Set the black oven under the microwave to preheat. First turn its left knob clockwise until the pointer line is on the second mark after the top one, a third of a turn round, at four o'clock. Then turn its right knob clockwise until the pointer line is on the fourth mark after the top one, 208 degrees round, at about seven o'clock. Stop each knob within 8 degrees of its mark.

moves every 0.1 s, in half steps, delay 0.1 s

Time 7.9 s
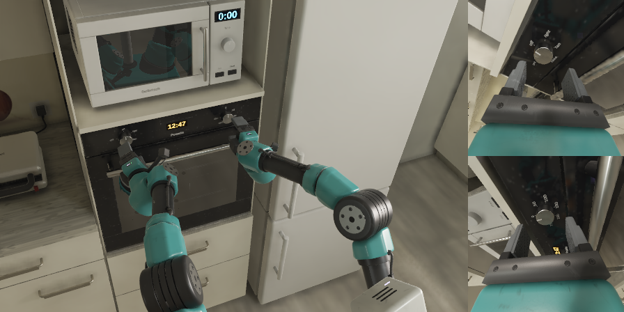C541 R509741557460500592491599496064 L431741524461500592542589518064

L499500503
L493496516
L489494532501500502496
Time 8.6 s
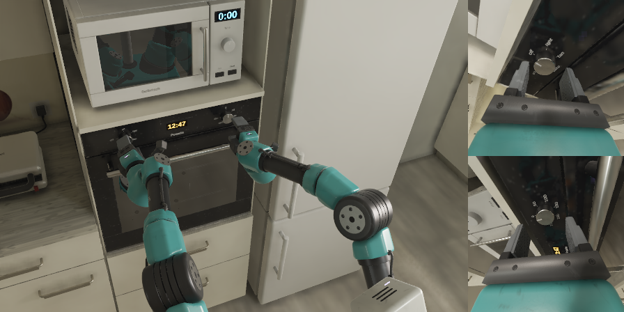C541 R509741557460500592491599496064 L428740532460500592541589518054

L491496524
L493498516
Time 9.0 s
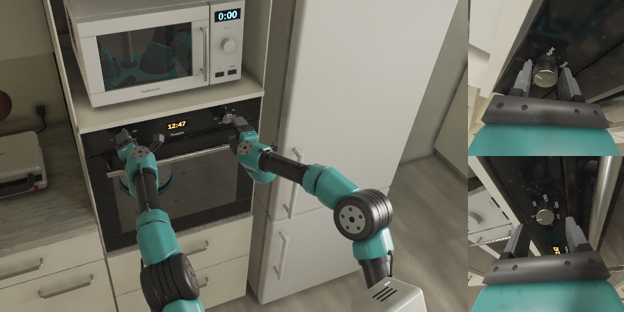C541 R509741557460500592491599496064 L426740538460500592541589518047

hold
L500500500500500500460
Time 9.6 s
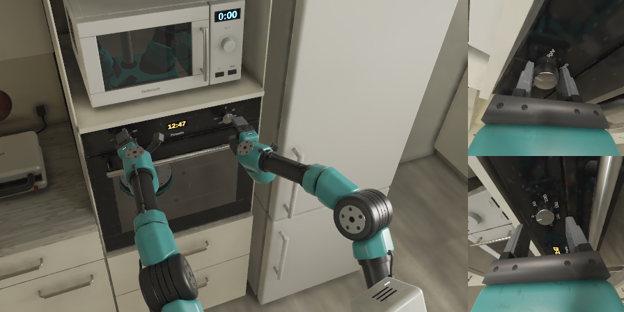C541 R509741557460500592491599496064 L426740539460500592541589518041

L500500500494500513490
L500500500485500534500
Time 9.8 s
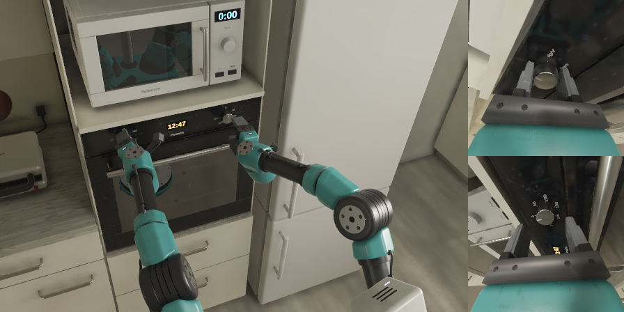C541 R509741557460500592491599496064 L426740539460500592541589518041

L500500500475500556500
L500500500468500572500
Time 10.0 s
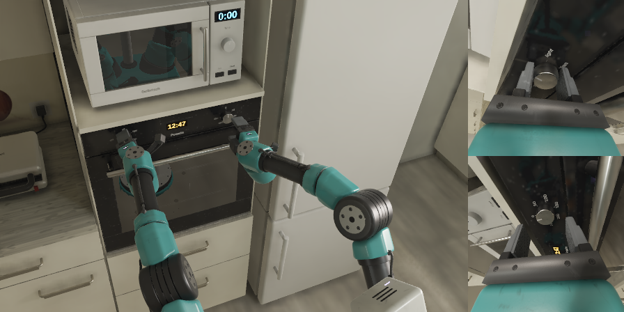C541 R509741557460500592491599496064 L426740539460500592531594514041

L500500500464500584500
L499498498461500591500
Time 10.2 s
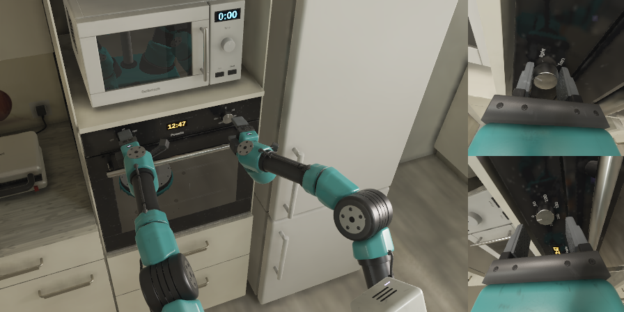C541 R509741557460500592491599496064 L426740539460500592505600503041

L500498500459500592500
L500498500459498592500
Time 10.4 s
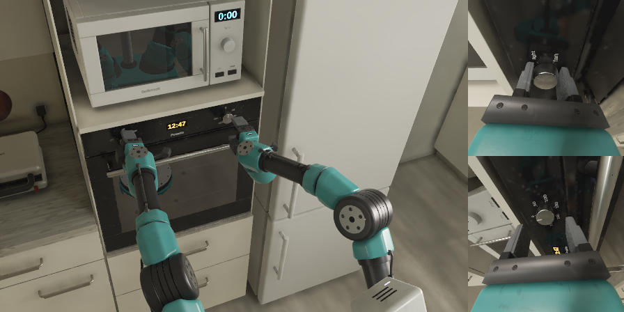C541 R509741557460500592491599496064 L426740539461500592472595489041

L500496500460498593500
L500496500458498594500
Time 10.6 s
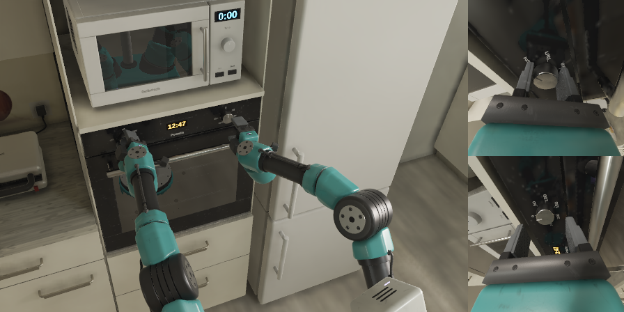C541 R509741557460500592491599496064 L426740539461500592442578476041

R500500500 L500496500462498588500
L500494500466498580500
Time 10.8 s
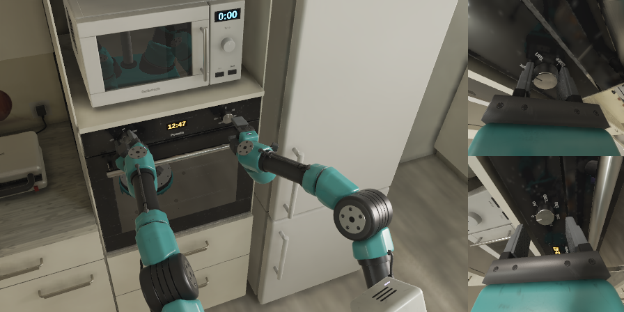C541 R509741557460500592491599496064 L425740539461500592420549466041

L500494500472498563500
L503494501480498545500
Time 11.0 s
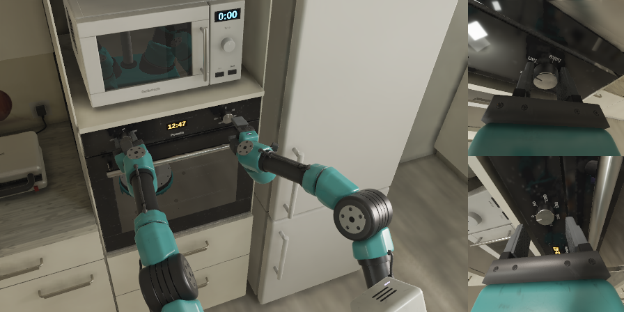C541 R509741557460500592491599496064 L425740539461500592410518461041

L503494501489500525500
hold
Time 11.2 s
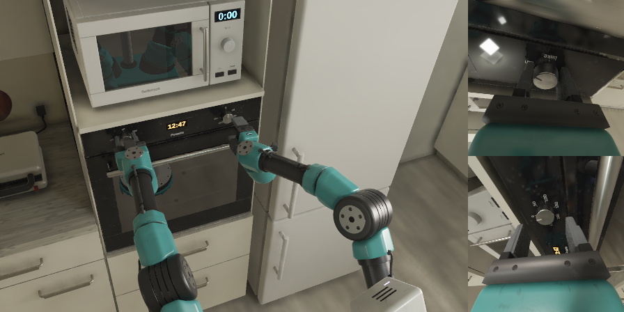C541 R509741557460500592491599496064 L425740538461501592408499461041

L503494501501500502500
hold
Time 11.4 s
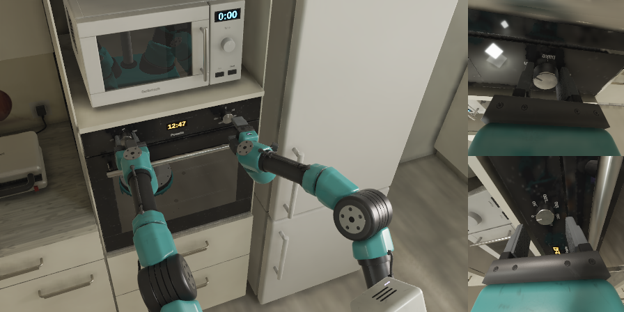C541 R509741557460500592491599496064 L425740538460501592408494461041

hold
L500500500500500500500
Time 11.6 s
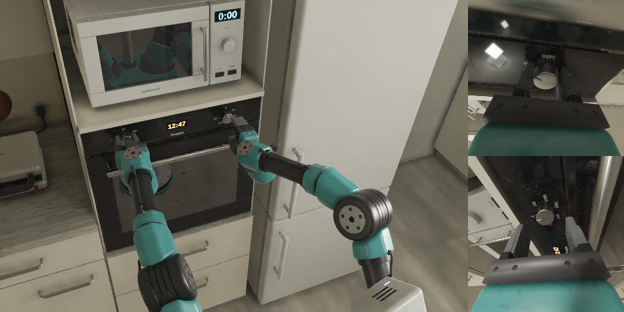C541 R509741557460500592491599496064 L425740538461501592408494461041

hold
hold
hold
R500500500
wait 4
L500500500500500500513
hold
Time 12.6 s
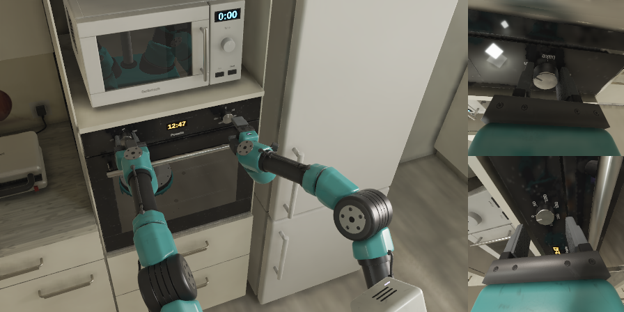C541 R509741557460500592491599496064 L425740538461501592408494461041

hold
hold
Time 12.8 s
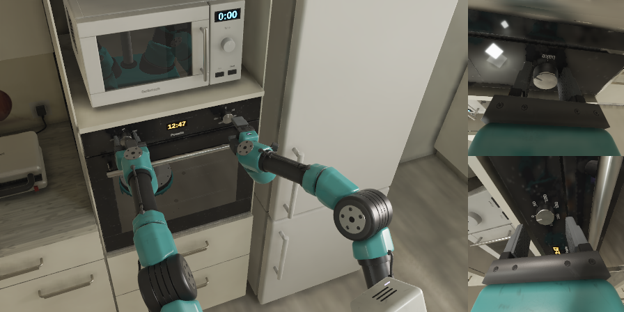C541 R509741557460500592491599496064 L425740538461501592408494461052

L501500497500500500540
L506500490
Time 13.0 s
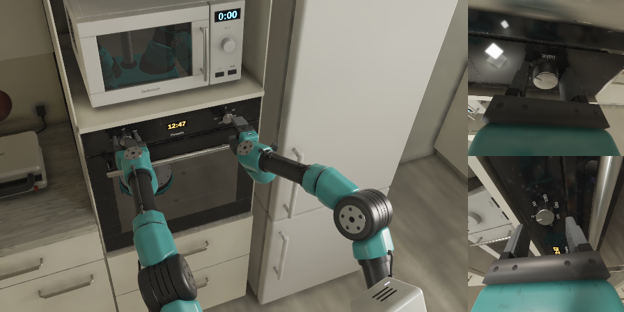C541 R509741557460500592491599496064 L425740538461501592408494461054

L510496485
R499500503 L513494478
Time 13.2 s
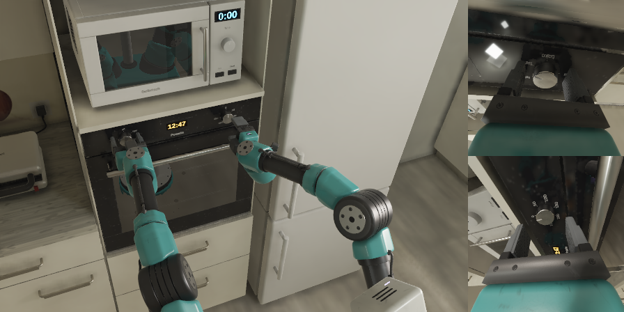C541 R509741557460500592491599496064 L425741538461501592408494461072

R491498512 L516498465
R485496523500500500496 L523498452
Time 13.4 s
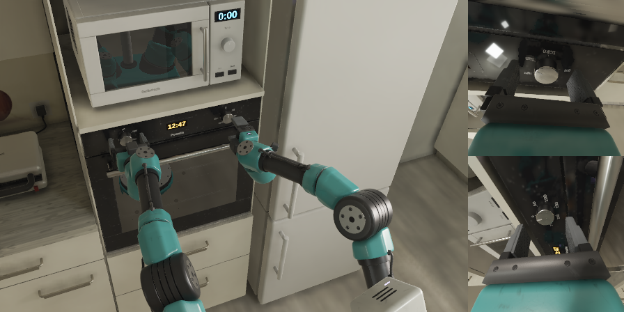C541 R509741558460500592491599496064 L427740535461501592408494461090

R479496531 L528500441
R477498539500500500492 L531500431
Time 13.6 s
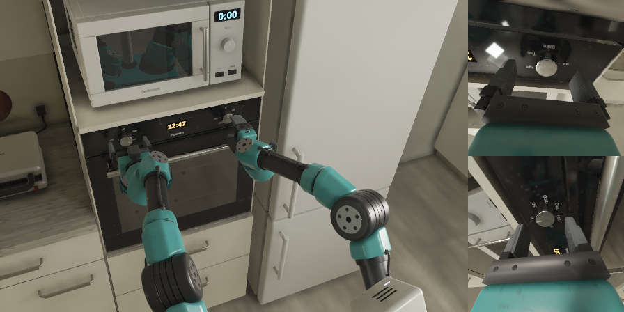C541 R507741560460500592491599496061 L429740530461500592408494461094

R478498541 L530500429
R483498538500500500493 L527500433
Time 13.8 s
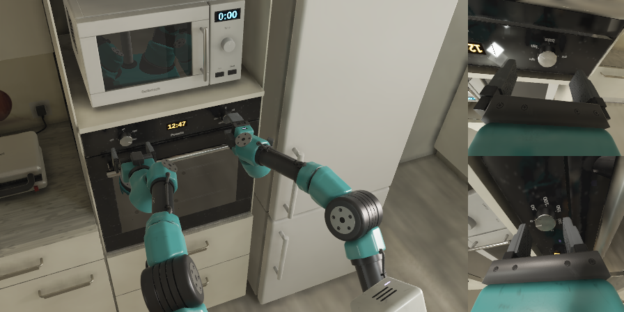C541 R505741564460500592491599496053 L432740523461500592408494461094

R487500529 L524502446
R492500518 L515502463
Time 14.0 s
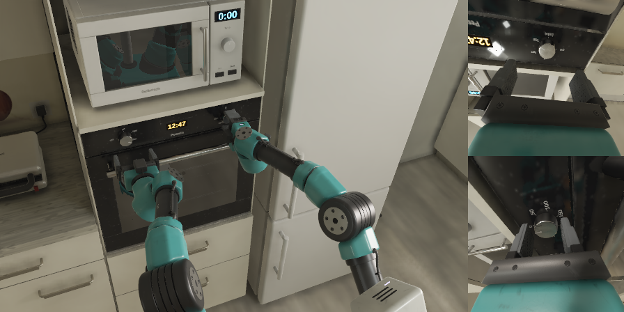C541 R503741568460500592491599496046 L436740515461500592408494461094

R496500509 L508502479
L502500492
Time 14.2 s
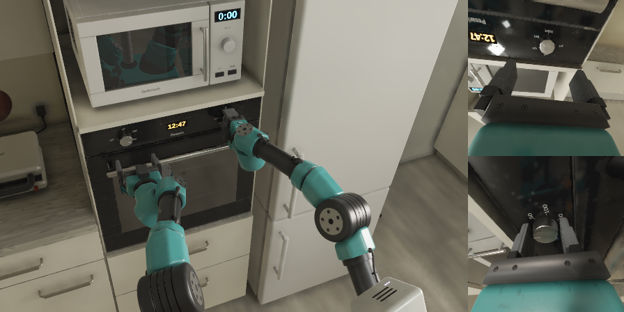C541 R502741571460500592491599496046 L438740511461500592408494461094

hold
R500500500500500500460
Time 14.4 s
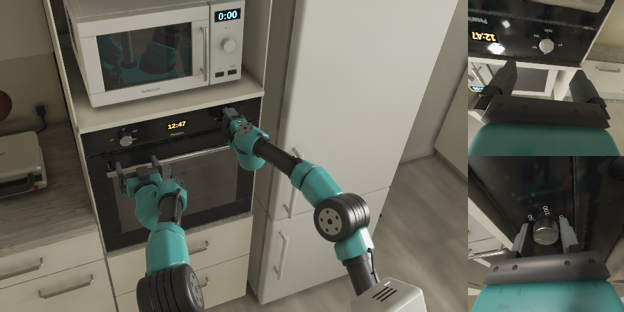C541 R501741571460500592491599496046 L438740510461500592408494461094

R500500500500500500460
R500500500500500500460
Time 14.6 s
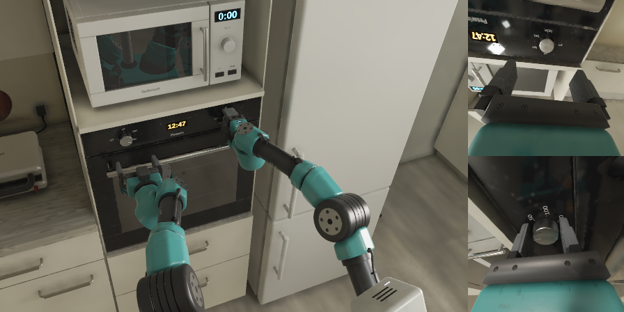C541 R501741571460500592491599496043 L438740510461500592408494461094

R500502500500500500490
R500502500500500500490
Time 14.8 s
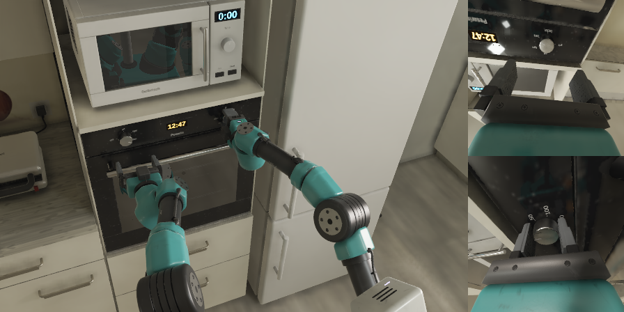C541 R501740571460500592491599496041 L438740510461500592408494461094

R500502500495500512490
R500502500486500531500
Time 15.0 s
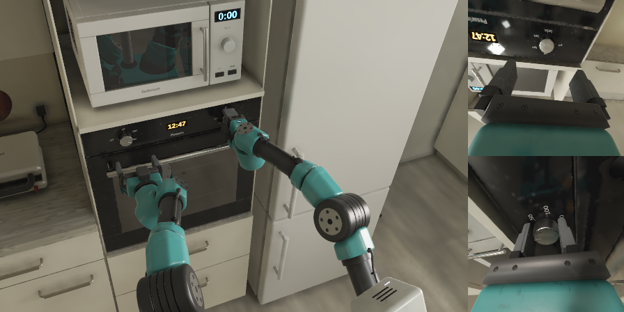C541 R501740571460500592490599496041 L438740510461500592408494461094

R500502500476500554500
R500502500468500572500
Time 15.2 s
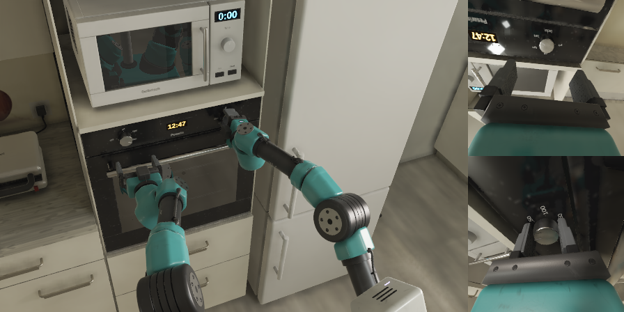C541 R501740571460500592475596489041 L438740510461500592408494461094

R500502500464500584500
R500500500463498590500
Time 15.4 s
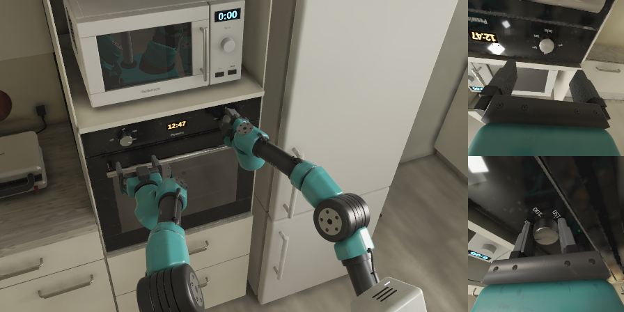C541 R501740571460500592449583478041 L438740510461500592408494461094

R500500500460498593500
R500500500458500594500
